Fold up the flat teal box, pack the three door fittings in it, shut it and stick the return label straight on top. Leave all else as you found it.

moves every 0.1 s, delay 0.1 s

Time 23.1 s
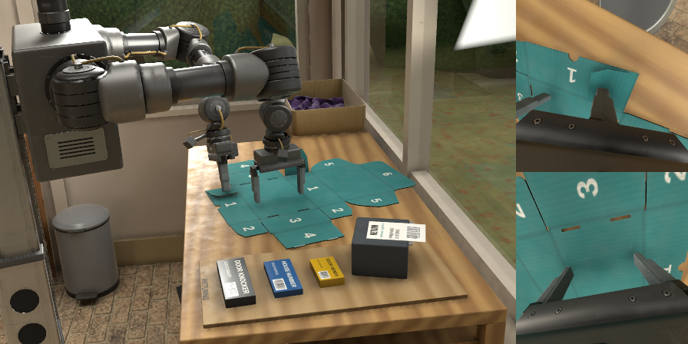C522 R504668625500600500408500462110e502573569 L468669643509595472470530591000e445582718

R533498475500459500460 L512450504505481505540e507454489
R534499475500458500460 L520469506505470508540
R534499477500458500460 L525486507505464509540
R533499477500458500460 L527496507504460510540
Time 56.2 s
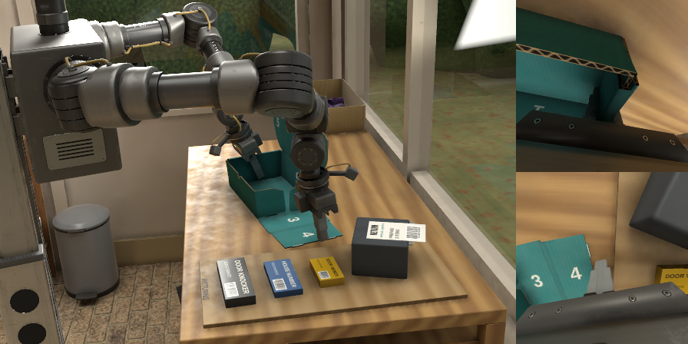C522 R526670567513599505533500406000e505568514 L491670664534593512467500594009e454570705

R500509503
R499504507
R497503510
R496504513
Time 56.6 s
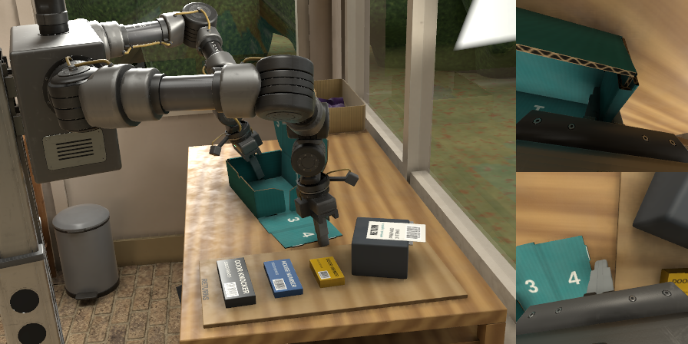C522 R526673567514599504533499406000e506569516 L491670664534593512467500594009e454570705

R496499513
R497492512
R499483509
R497475512
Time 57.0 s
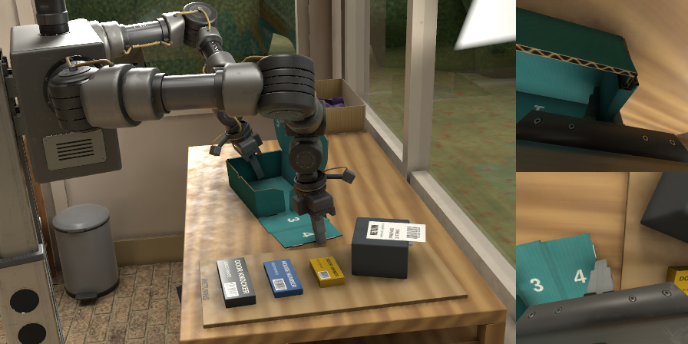C522 R524672570514599503533498406000e506569518 L491670664534593512467500594009e454570704

R495473517
R493474521
R496484514502499501500
R502499497
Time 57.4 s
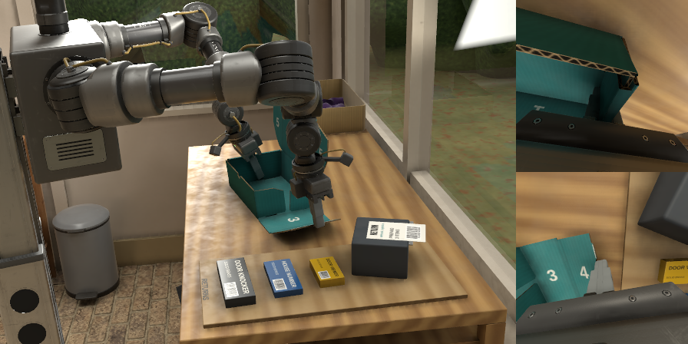C522 R523661574514599503533498405000e506561520 L491670664534593513467499594009e454570705

R507515483
R508524479e498512483
R506527485
R503527493
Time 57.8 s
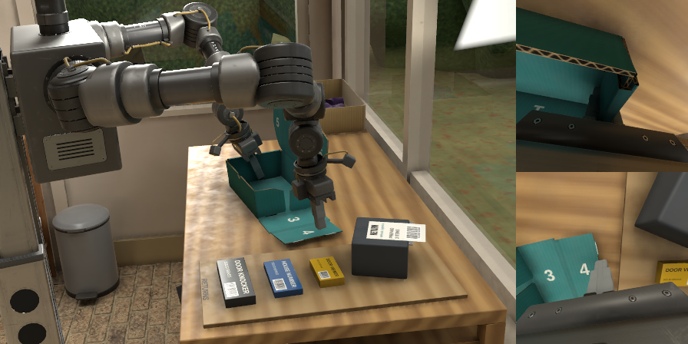C522 R525666569513599504533500406000e506566515 L491670664534593512467500594009e454570705

R500521503
R497511511
R497499513
R498489511
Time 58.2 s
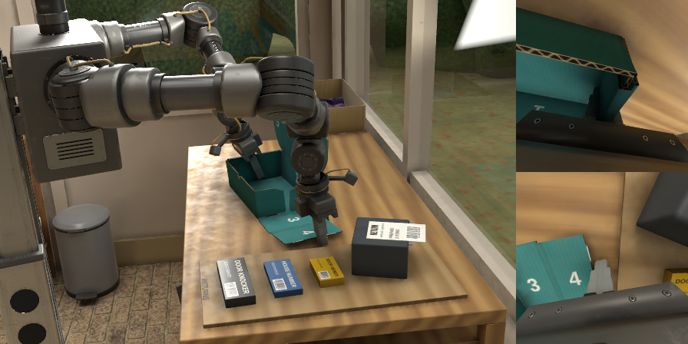C522 R525673570513599504533500406000e506569517 L491670664534593512467500594009e454570705

R499481507
R498476508
R497474510
R497473512
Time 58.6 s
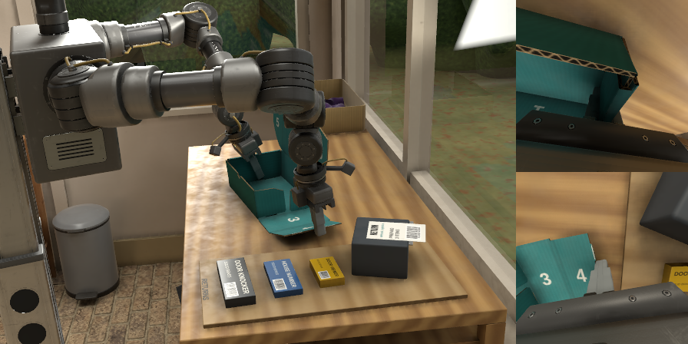C522 R524667571513599504533500406000e506566518 L491670664534593512467500594009e454570704

R496472516501500499500
R494471520501500497500
R493471524504500496510
R491471529507500496508e498481506
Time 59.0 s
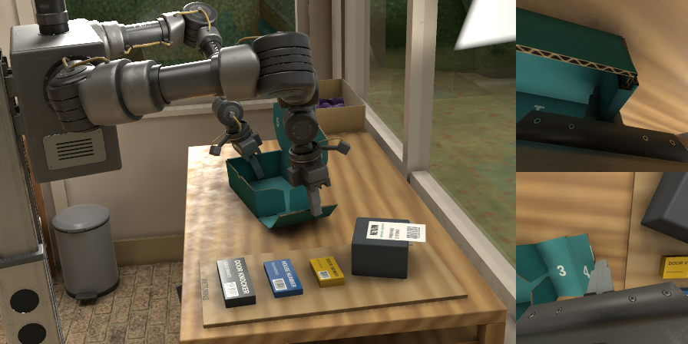C522 R522656576515599505533500406000e506559520 L491670664534593512467500594009e454570704

R491475530511500496520
R491480529515500496500
R492488524518501497536
R493492522520502498500
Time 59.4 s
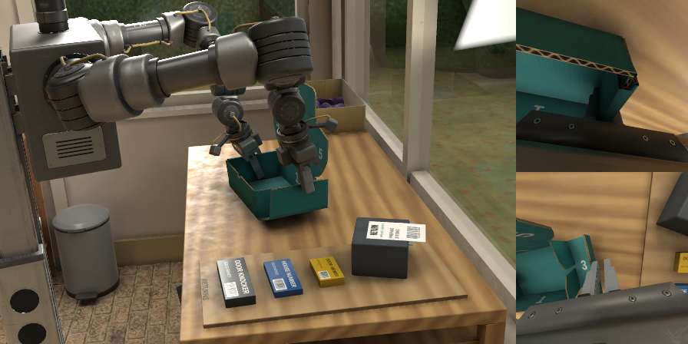C522 R519646587521596518533510406017e505554519 L491670664534593512467500594009e454570704

R493497521520502499532
R493501522520501501500
R492507524519501503519
R492512526519500505500
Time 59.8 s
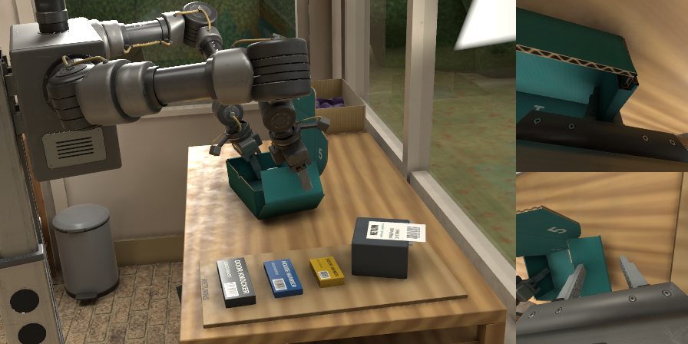C522 R515644596523587544531537412070e503564507 L491670664534593512467500594009e454570705

R491515528519500506500
R491517528518500507500e497535492
R491518528514500505500
R491518527509499503500
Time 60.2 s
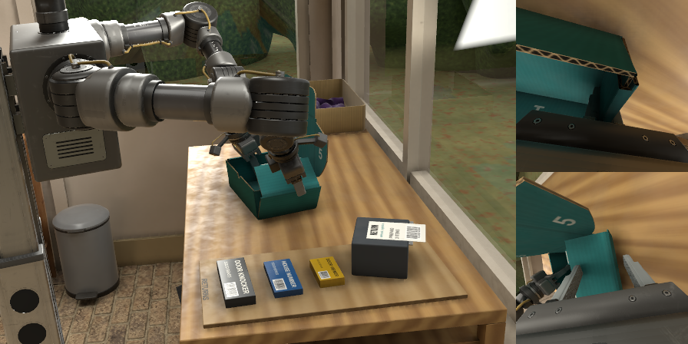C522 R512649607518575564526559424075e502577504 L491670664534593512467500594009e454570705

R493514522505499502500
R496508512
R499503503
hold
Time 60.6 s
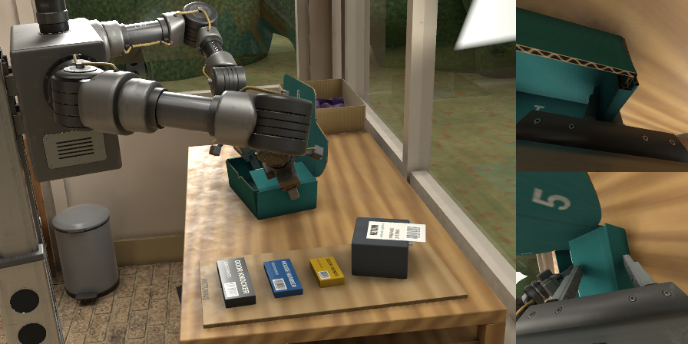C522 R509654614516571569525565428075e503582507 L491670664534593512467500594009e454570704

hold
R500503503492500497494
R499504505484500495500
R499504507479500493500
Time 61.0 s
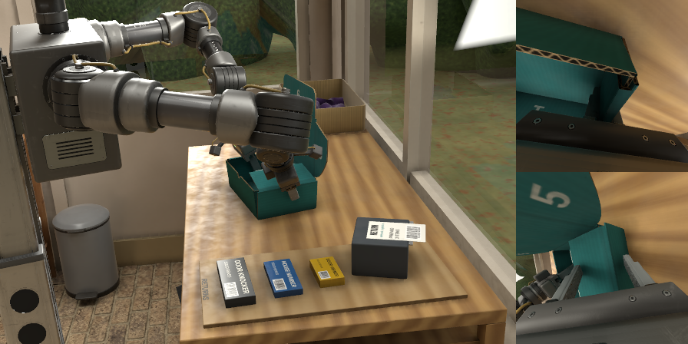C522 R509654614518576563527557423069e505579513 L491670664534593512467499594009e454570705

R499505506479500493494
R500506504479500493500
R501508501479500493494
R502509500479500492500e499477564
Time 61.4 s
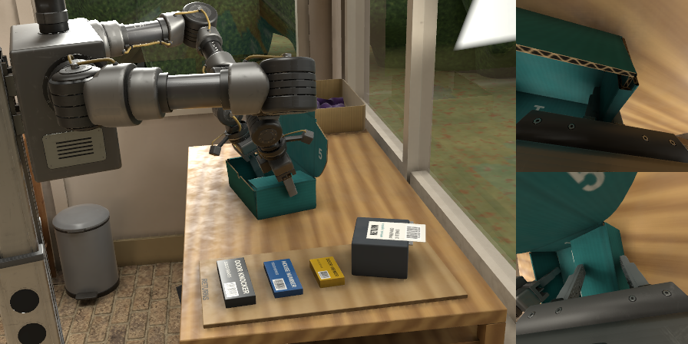C522 R508656616525588540531532411058e508569534 L491670664534593512467500594009e454570705

R502509500479500492493
R501510501480500493500
R501513501482500494494
R502517499489500496500
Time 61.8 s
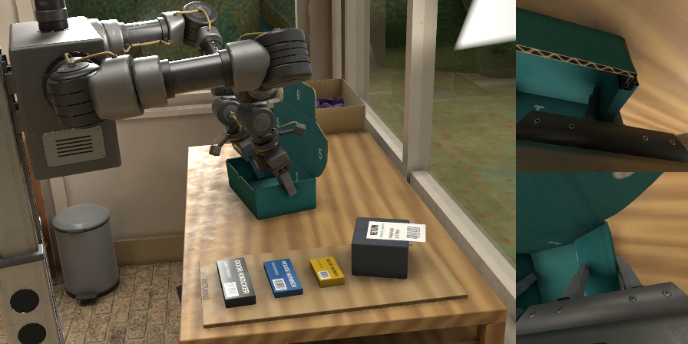C522 R509659615534593516533504406046e506563556 L491670664534593512467500594009e454570704

R502522499496500499494
R503525496
R503523495500500501494
R503514494
